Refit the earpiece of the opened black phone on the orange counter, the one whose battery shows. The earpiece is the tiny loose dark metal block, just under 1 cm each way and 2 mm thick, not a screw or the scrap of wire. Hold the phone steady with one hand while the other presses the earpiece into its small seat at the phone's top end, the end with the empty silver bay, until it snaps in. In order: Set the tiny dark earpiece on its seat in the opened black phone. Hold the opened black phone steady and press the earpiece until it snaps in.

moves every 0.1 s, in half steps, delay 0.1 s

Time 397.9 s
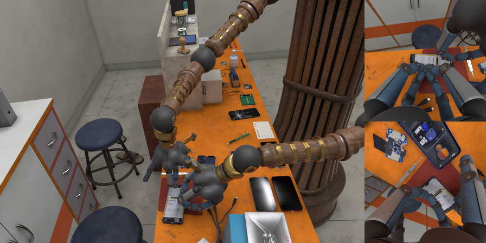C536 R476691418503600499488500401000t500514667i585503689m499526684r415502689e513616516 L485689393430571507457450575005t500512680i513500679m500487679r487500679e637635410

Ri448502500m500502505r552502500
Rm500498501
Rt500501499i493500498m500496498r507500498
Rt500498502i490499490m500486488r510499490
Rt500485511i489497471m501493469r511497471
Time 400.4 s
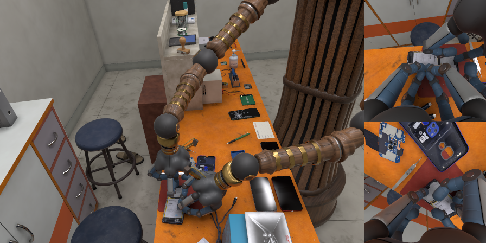C536 R476698418500600500488500401014t500500678i534500632m500534632r466500632e515618515 L484696393430571508458450576005t500512680i513500679m500488679r488500679e635637413

R502506506
R502510506t500499501
R504510505
R503510503t500496502 Lr501499499
R501504502t500495503
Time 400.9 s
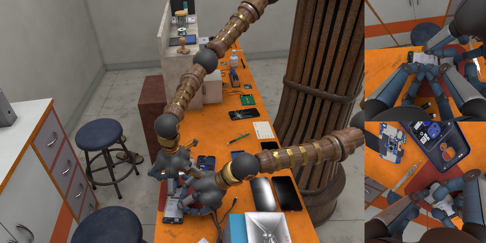C536 R476698419500600500488500401011t500503677i534500632m500534632r466500632e515619515 L484696393429570508458450576005t500512680i513500679m501488679r488500679e635637413

R502496499t500494503
R500484497t500494504
R498470501t500495503
R497462503t500499500
R497466503t500502498
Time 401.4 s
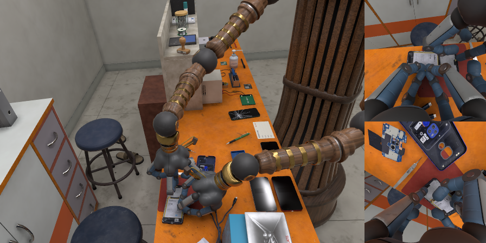C536 R476694418500600500488500401018t500497681i534500632m500534632r466500632e515617515 L484696392430571508458450575004t500512680i513500679m500488679r488501679e635637413

R498476501t500503498
R500488503
R501494502
Lm499501499
hold
